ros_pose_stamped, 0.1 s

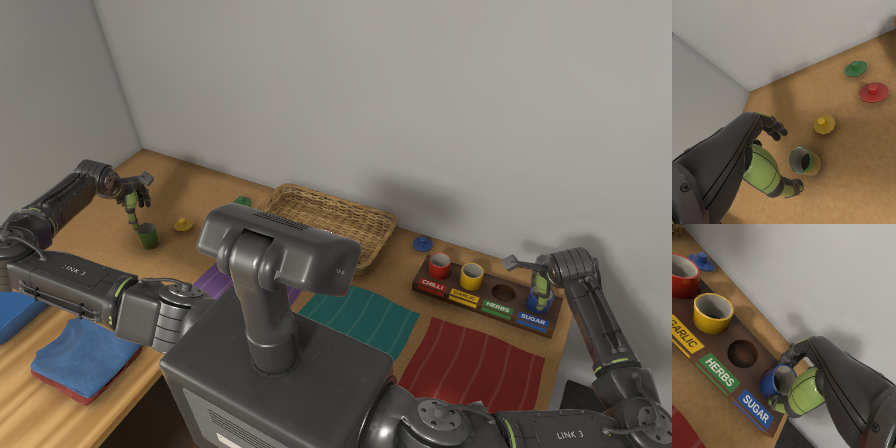R 578 -263 65, 1 -1 -100, 96 28 1, 42, tips 15 16 125, 24 72 125, 6 74 125, -10 43 56, -22 42 51. L 333 683 112, 0 0 -100, -85 -52 0, 72, tips 15 -3 124, 24 -90 126, 6 -90 125, -10 -40 66, -21 -39 60. Base. Camera -290 -307 971, 63 41 -66, 51 -86 -5
right_pose: {position: {x: 0.5780, y: -0.2628, z: 0.0647}, orientation: {x: 0.599, y: 0.801, z: -0.001, w: 0.009}}
right_gripper: {position: 0.0416}
right_thumb: {thumb_x: 0.0152, thumb_y: 0.0163, thumb_z: 0.1245}
right_index: {index_x: 0.0242, index_y: 0.0717, index_z: 0.1252}
right_middle: {middle_x: 0.0065, middle_y: 0.0741, middle_z: 0.1254}
right_ring: {ring_x: -0.0100, ring_y: 0.0427, ring_z: 0.0561}
right_little: {little_x: -0.0218, little_y: 0.0415, little_z: 0.0508}
left_pose: {position: {x: 0.3326, y: 0.6831, z: 0.1118}, orientation: {x: -0.873, y: 0.488, z: 0.001, w: 0.001}}
left_gripper: {position: 0.0715}
left_thumb: {thumb_x: 0.0148, thumb_y: -0.0033, thumb_z: 0.1243}
left_index: {index_x: 0.0235, index_y: -0.0900, index_z: 0.1255}
left_middle: {middle_x: 0.0058, middle_y: -0.0897, middle_z: 0.1252}
left_ring: {ring_x: -0.0099, ring_y: -0.0402, ring_z: 0.0665}
left_little: {little_x: -0.0208, little_y: -0.0389, little_z: 0.0596}
base: {forward: 0.0000, left: 0.0000, turn_left: 0.000}

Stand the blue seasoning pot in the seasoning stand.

right_pose: {position: {x: 0.5779, y: -0.2629, z: 0.0644}, orientation: {x: 0.599, y: 0.801, z: -0.001, w: 0.009}}
right_gripper: {position: 0.0286}
right_thumb: {thumb_x: 0.0151, thumb_y: 0.0153, thumb_z: 0.1245}
right_index: {index_x: 0.0242, index_y: 0.0728, index_z: 0.1252}
right_middle: {middle_x: 0.0063, middle_y: 0.0752, middle_z: 0.1254}
right_ring: {ring_x: -0.0101, ring_y: 0.0429, ring_z: 0.0560}
right_little: {little_x: -0.0214, little_y: 0.0415, little_z: 0.0507}
left_pose: {position: {x: 0.3325, y: 0.6832, z: 0.1118}, orientation: {x: -0.873, y: 0.488, z: 0.001, w: 0.001}}
left_gripper: {position: 0.0717}
left_thumb: {thumb_x: 0.0150, thumb_y: -0.0037, thumb_z: 0.1242}
left_index: {index_x: 0.0234, index_y: -0.0898, index_z: 0.1256}
left_ring: {ring_x: -0.0100, ring_y: -0.0401, ring_z: 0.0667}
left_little: {little_x: -0.0205, little_y: -0.0389, little_z: 0.0596}
base: {forward: -0.0001, left: -0.0001, turn_left: 0.000}
